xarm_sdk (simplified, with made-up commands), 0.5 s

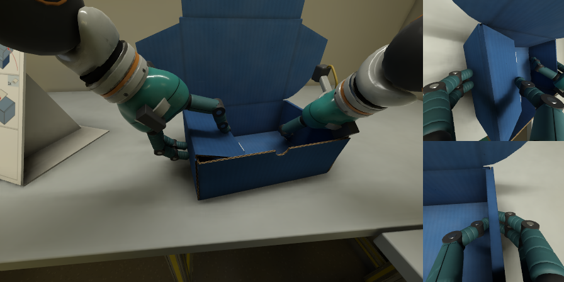R 484 -242 847, 64 0 -77, 7 -100 6, 4, tips 0 -13 144, 12 8 146, -12 8 146. L 437 -24 880, 33 -54 -78, -10 -84 54, 72, tips 0 46 146, 12 -43 146, -12 -43 146. Base. Head -7 35. Camera 194 -11 1044, 82 -11 -57, -13 -99 0
right.set_servo_cartesian([484.2, -242.1, 847.1, 175.3, -39.4, 7.0])
right.set_gripper_position(24)
right.move_thumb(0.0, -12.5, 143.5)
right.move_index(11.5, 8.2, 145.6)
right.move_middle(-11.5, 8.0, 145.9)
left.set_servo_cartesian([437.2, -24.3, 880.2, 145.4, -19.1, 6.2])
left.set_gripper_position(488)
left.move_thumb(0.0, 46.2, 145.9)
left.move_index(11.5, -43.5, 146.4)
left.move_middle(-11.5, -43.1, 146.3)
base.move(0.0, 0.0, 0.0)
head.move(-7.5, 34.8)

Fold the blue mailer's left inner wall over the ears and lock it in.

right.set_servo_cartesian([483.9, -241.9, 838.1, 175.4, -40.4, 6.8])
right.set_gripper_position(0)
right.move_thumb(0.0, 3.3, 136.3)
right.move_index(11.5, -4.9, 139.6)
right.move_middle(-11.5, -6.4, 139.0)
left.set_servo_cartesian([446.8, -23.5, 869.2, 163.9, -21.7, 6.5])
left.set_gripper_position(370)
left.move_thumb(0.0, 37.0, 145.4)
left.move_index(11.5, -34.4, 146.4)
left.move_middle(-11.5, -33.6, 146.4)
base.move(0.0, 0.1, 0.0)
